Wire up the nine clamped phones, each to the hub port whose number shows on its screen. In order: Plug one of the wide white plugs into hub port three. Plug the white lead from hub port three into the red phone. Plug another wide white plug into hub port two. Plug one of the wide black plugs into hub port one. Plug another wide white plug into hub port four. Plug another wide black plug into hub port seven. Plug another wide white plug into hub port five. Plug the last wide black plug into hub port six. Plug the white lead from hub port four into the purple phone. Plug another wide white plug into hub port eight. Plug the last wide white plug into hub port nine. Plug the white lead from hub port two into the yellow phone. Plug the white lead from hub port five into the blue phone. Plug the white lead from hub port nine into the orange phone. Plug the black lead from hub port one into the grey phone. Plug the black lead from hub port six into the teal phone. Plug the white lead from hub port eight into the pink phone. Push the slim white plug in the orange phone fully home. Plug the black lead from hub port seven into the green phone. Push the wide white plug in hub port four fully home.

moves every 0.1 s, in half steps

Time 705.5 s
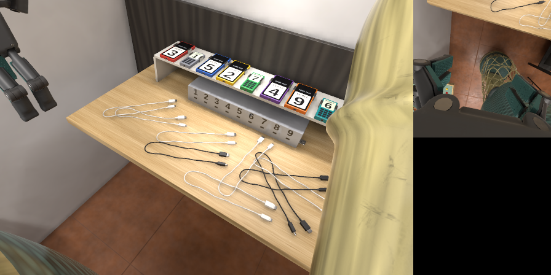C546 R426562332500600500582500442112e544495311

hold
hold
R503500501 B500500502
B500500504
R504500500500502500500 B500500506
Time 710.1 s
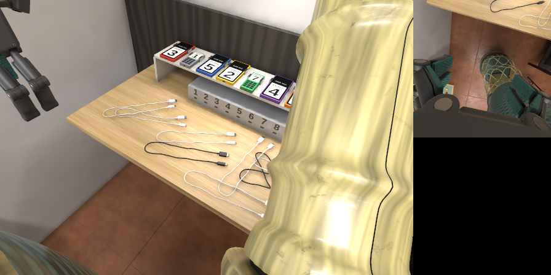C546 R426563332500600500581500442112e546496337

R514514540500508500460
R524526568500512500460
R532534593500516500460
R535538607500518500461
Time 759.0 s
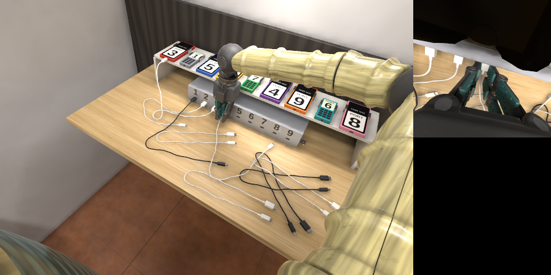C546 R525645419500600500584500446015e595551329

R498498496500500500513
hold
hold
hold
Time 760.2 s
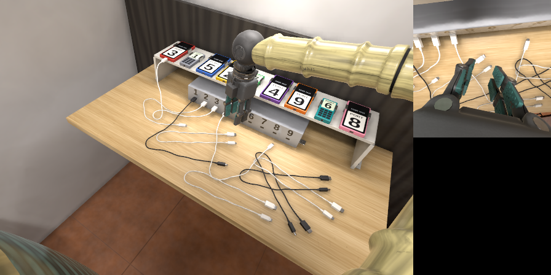C546 R534626396500600501553501415040e610541311

R560504387498572501500e569502400
R561506384497574499500e567508395
R561506386497572499500
R561508386498572501500
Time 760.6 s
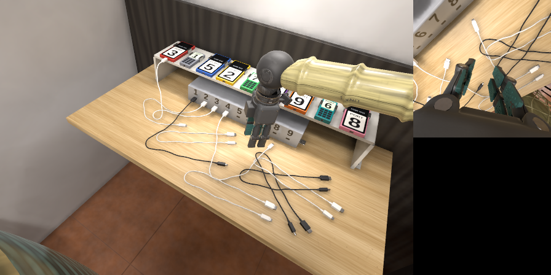C546 R547627372501600501502501400040e624542289

R561508386498572501500
R561508384498572501500
R561506384498574501500
R561506386498574501500
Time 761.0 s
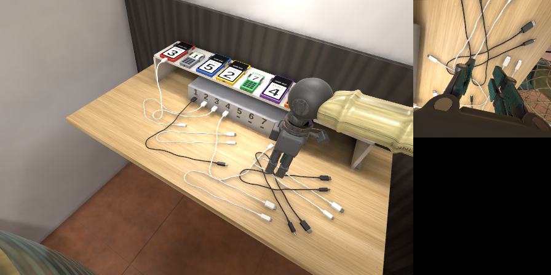C546 R560629347500600501450501413040e635548260

R560512387497572499500
R557520390497570499500
R550526406497560499500
R538532428498544501500
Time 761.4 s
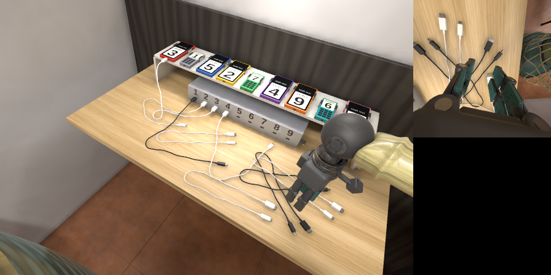C546 R572633326500600501416500445040e639560230

R523530456497530499500
R512520476497516499500
R504510490499506498500
R500504496
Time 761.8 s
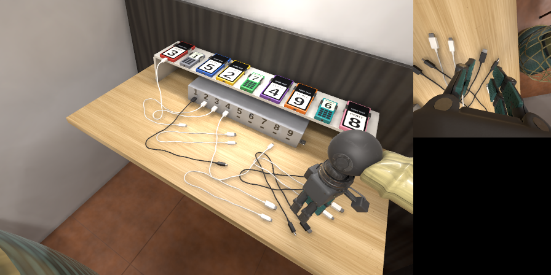C546 R574637321500600500411500454040e639565221

hold
hold
hold
hold
R501520502500500500486
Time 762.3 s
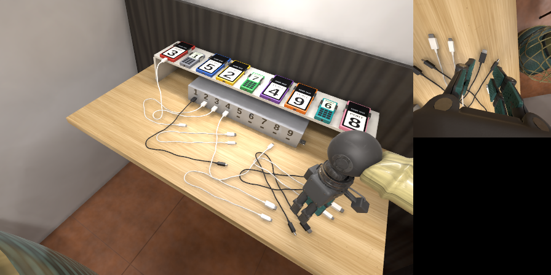C546 R574637321500600500411500454040e639565221

R504542505
R504550505
R503548503
R501540502
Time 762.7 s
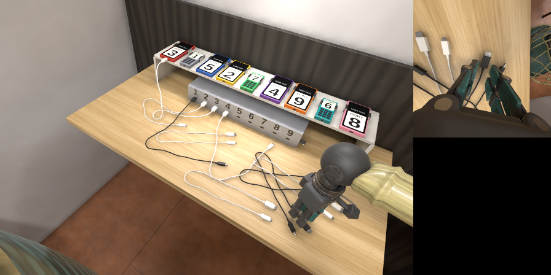C546 R575648322500600500411500454026e639565224

R498530501
R498516501
hold
R500504500500500500474
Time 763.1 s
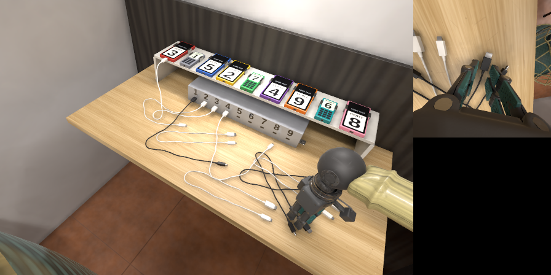C546 R575651322500600500411500454026e639565225

hold
hold
hold
hold
hold
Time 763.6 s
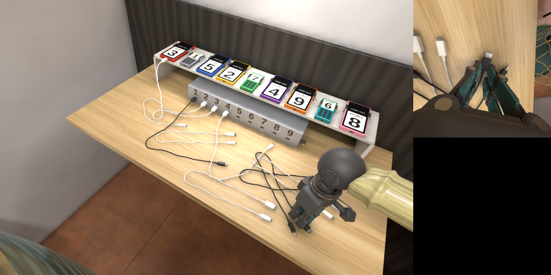C546 R575651322500600500411500454015e639565225

R498482501
R497458503500496500500
R489428522500478500500
R479414543500456500500
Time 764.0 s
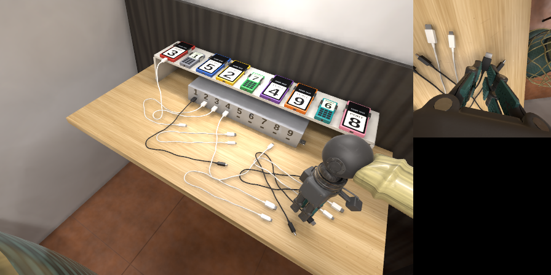C546 R574640325500600500417500445015e639564225

R469434567500436500500e498456585
R462468582500422500500e495456608
R459492586500414500500e491458614
R459500586500414500500e482460615
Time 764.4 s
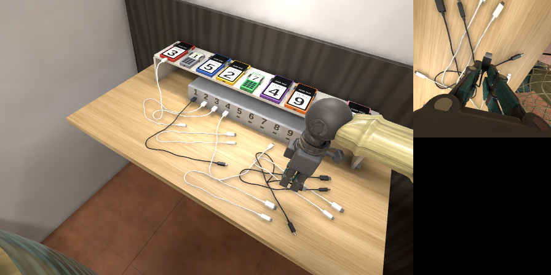C546 R566634342500600499462499408015e638555246

R459502586500414500500e478464610
R460504588503414501500
R459504586503414501500
R461504585502414499500
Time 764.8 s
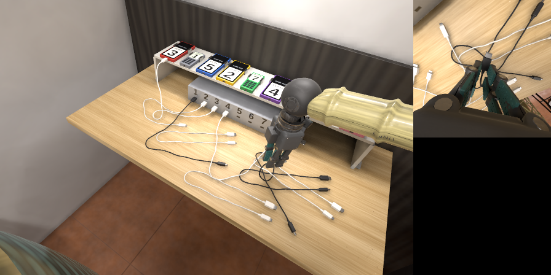C546 R558635361500600499525499403015e633547269

R461504585502416499500
R461506585501416502500e463494589
R468514586501420502500e464502582
R478528584503430501500e464508575
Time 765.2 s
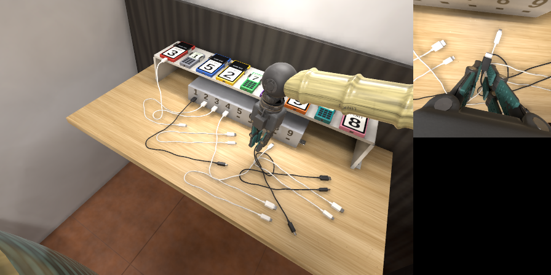C546 R551637380500600499576500435015e624545290

R495538567502456499500e474516554
R509540542502482499500e486518529
R511530521
R508516510
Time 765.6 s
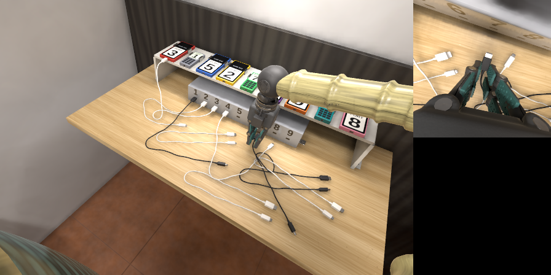C546 R552645389500600499584500446015e620548298

hold
hold
hold
hold
hold
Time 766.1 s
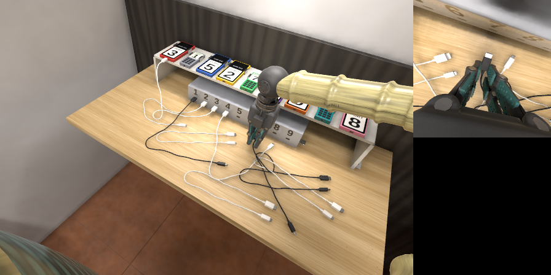C546 R552645389500600500584500446015e620548298

R506500515502498499500
R511500532
R513500536
R514500533
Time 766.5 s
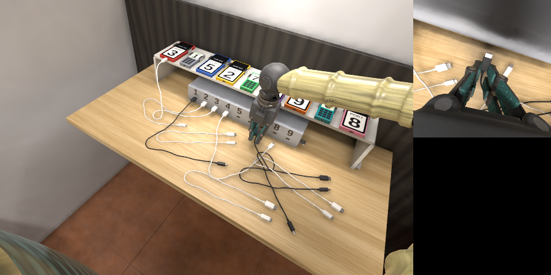C546 R554645395500600500585500447015e619548301

R512498525502498499500
R509498518
R506498510
hold
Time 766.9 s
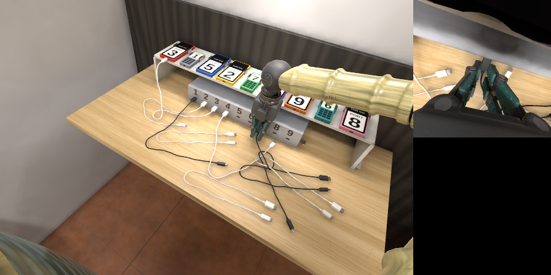C546 R556645398500600500585500448015e618548302

hold
R506500508
R507498512
R509498516
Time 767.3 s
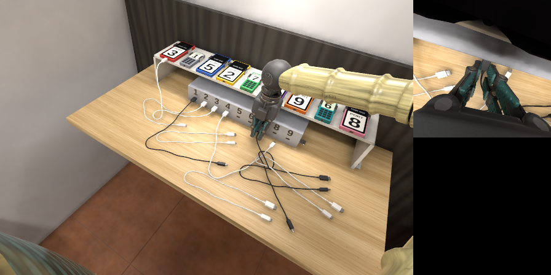C546 R556645398500600500585500448015e617548303

R511500517
hold
hold
hold
R503500503
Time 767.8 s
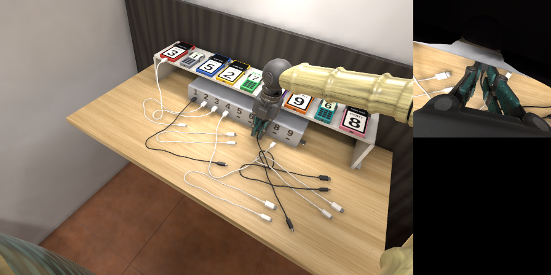C546 R557645399500600500585500448015e617548303

R499500498
R498498496
hold
hold
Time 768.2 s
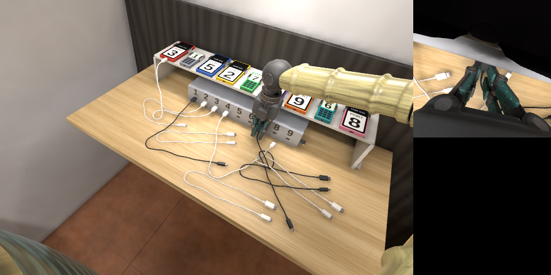C546 R557645399500600501585500448015e617548303

R498498496500500500513
hold
hold
hold
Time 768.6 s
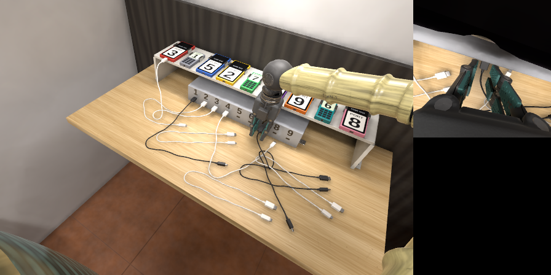C546 R557645399500600501585500448028e618548302

R497490497
R493472492
R477454490500514500512
R454444493500540500500
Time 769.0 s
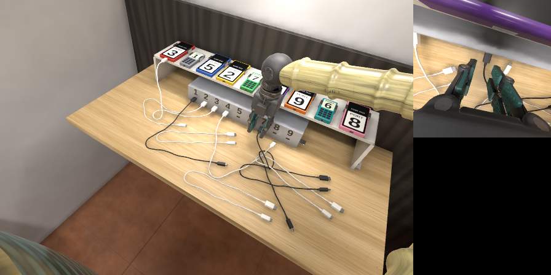C546 R553638397500600501581501441040e618546301

R435454501497562499500
R422478506498574501500e469484541
R419500509498580501500e465492547
R422512510500580500500e460494551
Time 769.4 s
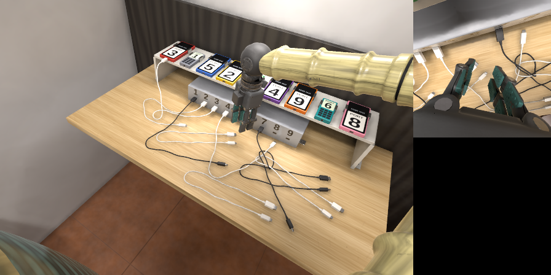C546 R537634399500600500537500407040e612541309

R433516510500570500500e464500545
R448514506501554502500e472500533
R467512503501536502500e482500520
R482508503500520500500
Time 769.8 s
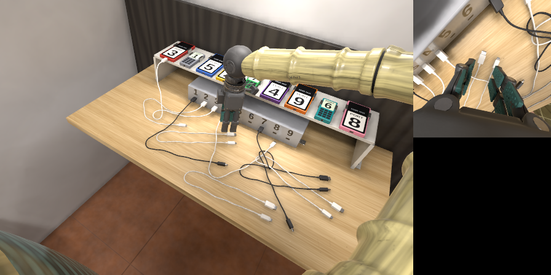C546 R527638400500600500502500400040e605541317

R490504502500510500500
hold
hold
hold
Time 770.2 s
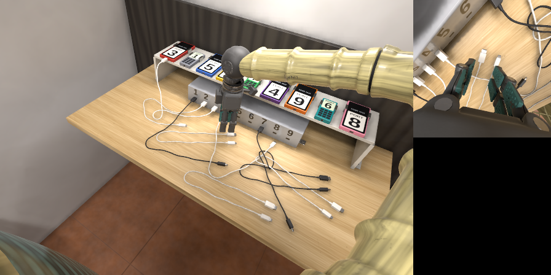C546 R527638400500600500499500400040e604541318

hold
R500520504500500500486
R497540508
R496550506
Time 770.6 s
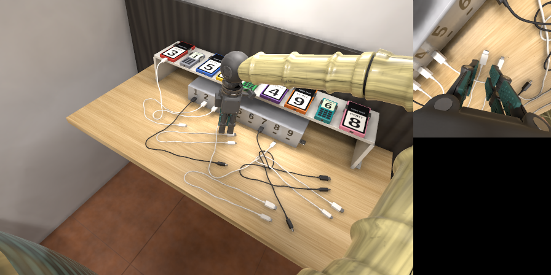C546 R526643401500600500499500400026e604543319

R497546503
R498538501
R500528500
R500518500
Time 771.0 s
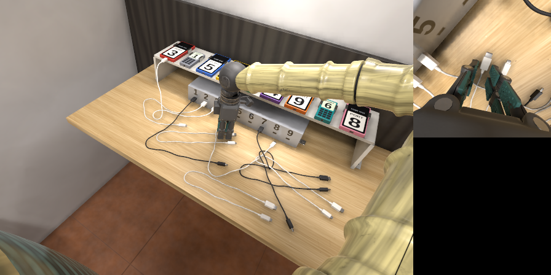C546 R526650402500600500499500400026e602546321

hold
R499508498498500501474
hold
hold
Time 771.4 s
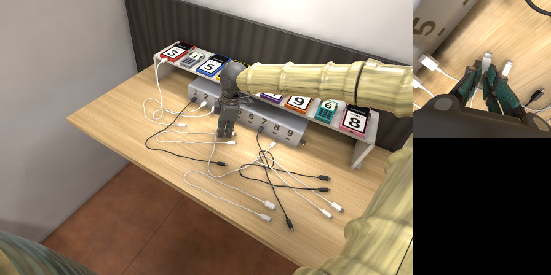C546 R526651402499600500499500400015e603547321

hold
hold
hold
R498488496
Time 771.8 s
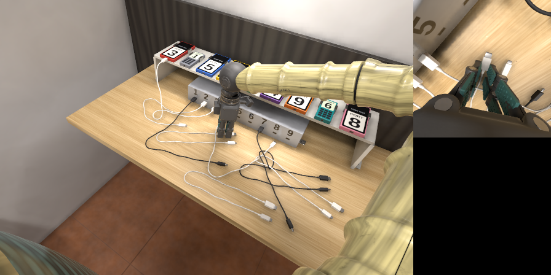C546 R526651402500600500499500400015e602547321

R498466496500496500500
R500434496500478500500
R501418491500458500500
R502434488500440500500e515482479
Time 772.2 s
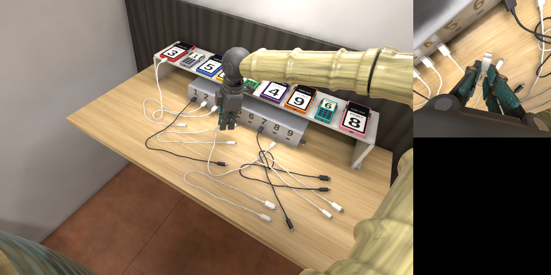C546 R526637400500600501521501402015e604541318

R501462487499428498500
R504490488499422498500
R502506488500424500500
R507526497500430500500
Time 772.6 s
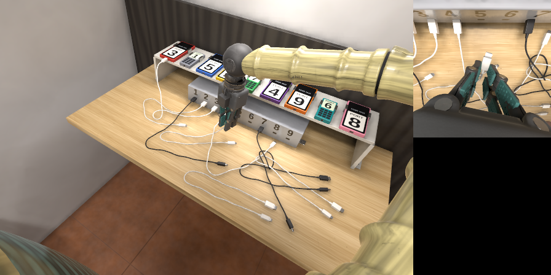C546 R527635398500600500570500429015e607541315

R513538510500440500500
R514542518500464500500
R513538521500488500500
R511526515
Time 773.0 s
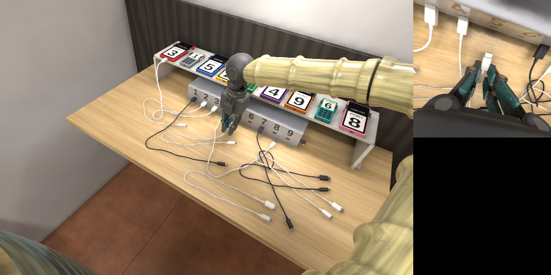C546 R530644402500600500584500446015e606546317

R506512508
R503504503
hold
hold
hold
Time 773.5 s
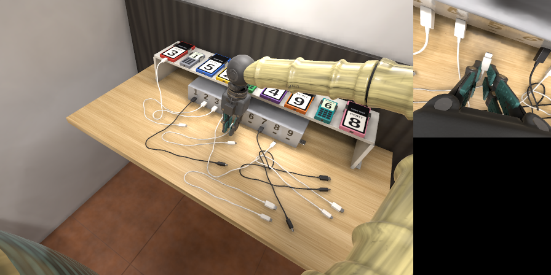C546 R531645402500600500584500446015e606547318

hold
R504500516498500501500
R509500533
R511500537497500499500e487510516
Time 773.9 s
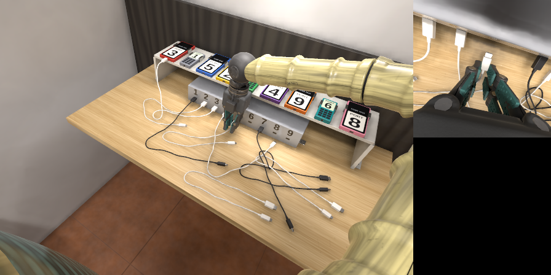C546 R532645407499600499584500446015e605547319

R511498532
R511498528500500500500
R511498521
R506500510
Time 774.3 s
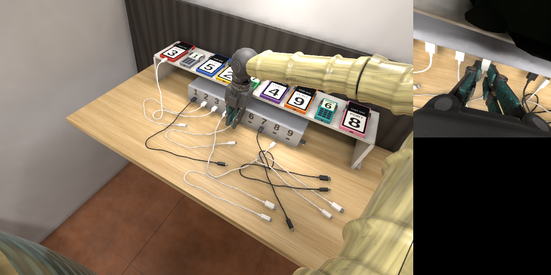C546 R535645412499600498584499446015e603549321

hold
hold
R505500507
R507500512
R508500514
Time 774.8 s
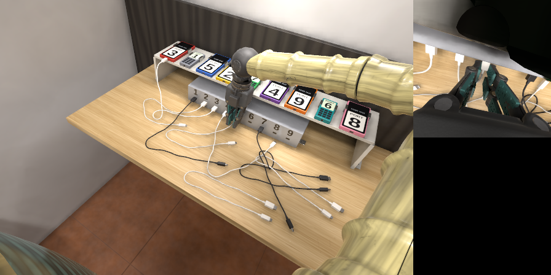C546 R535645412499600497584499446015e602549322

R509500516
hold
R507502512
hold
hold
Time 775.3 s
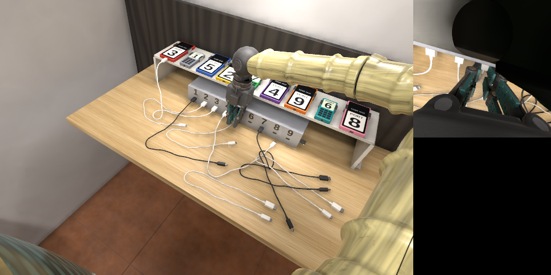C546 R535645413499600496584499446015e602549322

R502502504
R499502498
R498502496
hold
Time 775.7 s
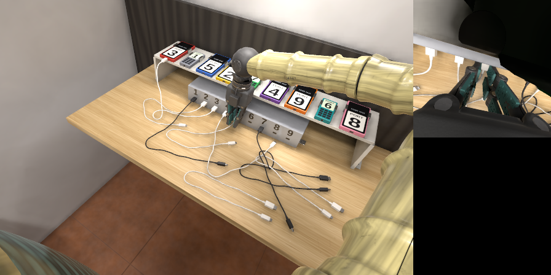C546 R535645413500600498584499446015e603548322

hold
R497500497498502501513
hold
hold
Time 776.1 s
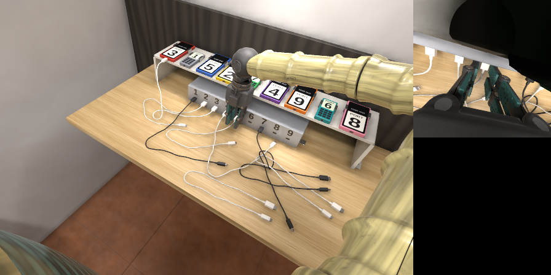C546 R535645412499600498584499446028e603549322

hold
R498488496
R494470492
R507452475500506500512
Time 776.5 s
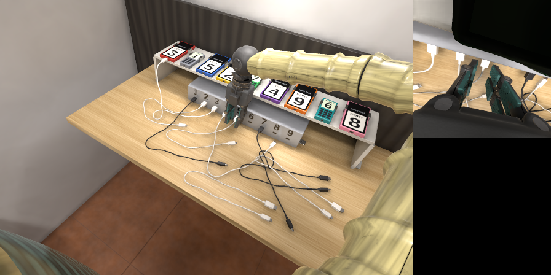C546 R535642411499600498584499445028e603547321

R535442453502518499500
R567452436502532499500
R588476425500540500500
R595498420498542501500e569508400
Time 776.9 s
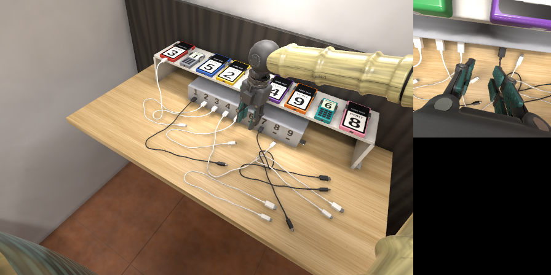C546 R547633399499600499571500429040e615542305

R597504419498544501500e567516395
R599504419499546498500e560514393
R599502419499544498500e556516389
R597504419499544498500
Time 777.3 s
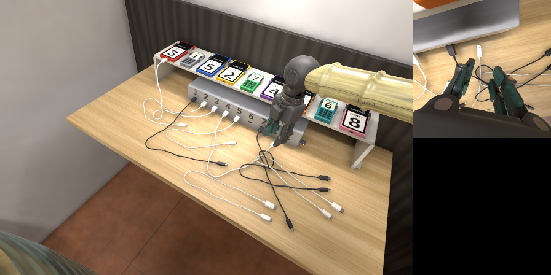C546 R568634381499600500544500410040e628546282

R597504421500544500500
R597504421499544498500
R595504420499542498500
R582506432499538498500
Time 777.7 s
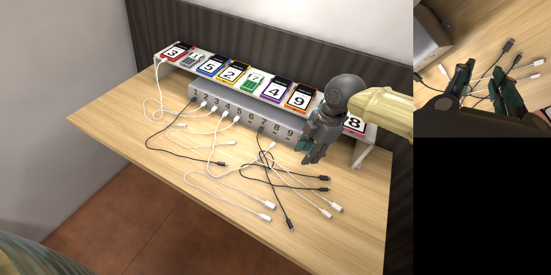C546 R589635364499600501512501401040e637551256

R563512448499530498500
R540514466497520499500
R523510482497510499500
R510504492
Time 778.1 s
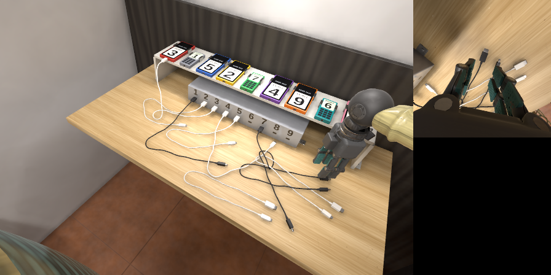C546 R600638356500600500496500400040e639555245

hold
R500498500500500500500
R498498501
hold
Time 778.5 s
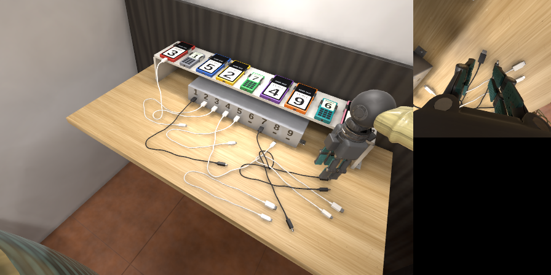C546 R600638355500600500496500400040e639555244

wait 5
R498498501
hold
hold
hold
R498520505500504500486
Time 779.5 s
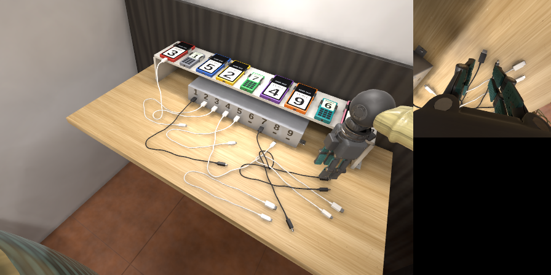C546 R600638355500600500496500400040e639555244

R495542509500508500500
R495550509500510500500
R496546506
R497538503502504499500
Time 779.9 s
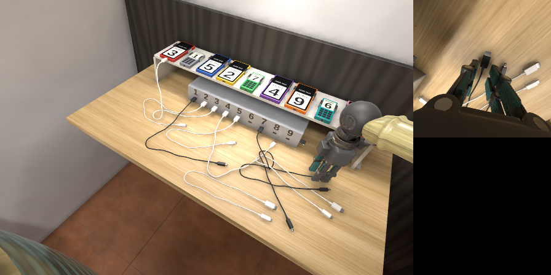C546 R599649357500600500490500400026e638556249

R498528501e500510504
R498516501e500510504
hold
hold
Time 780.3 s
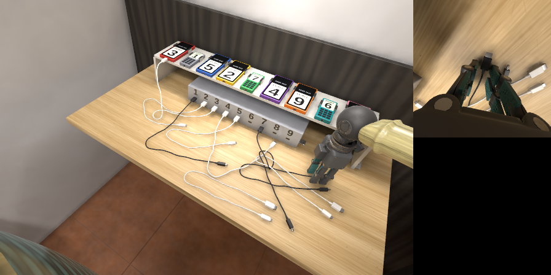C546 R599651357500600500489500401026e638557250

R497504499500500500474
hold
R498504501
hold
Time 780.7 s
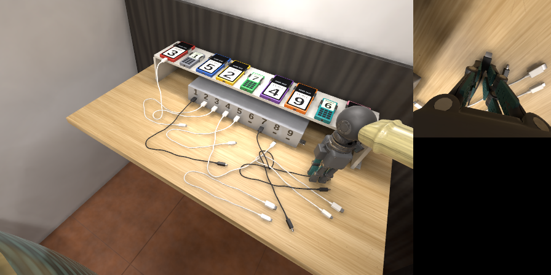C546 R599651357500600500489500401015e638557250

hold
hold
R500484500
R496460502500496500500
R479430511500488500500
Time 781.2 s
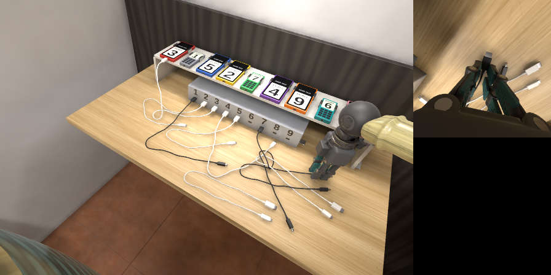C546 R599646357500600500491500400015e638556249

R456414520500480500500
R426432537500464500500
R403464548500452500500
R392490557499446498500e474472601
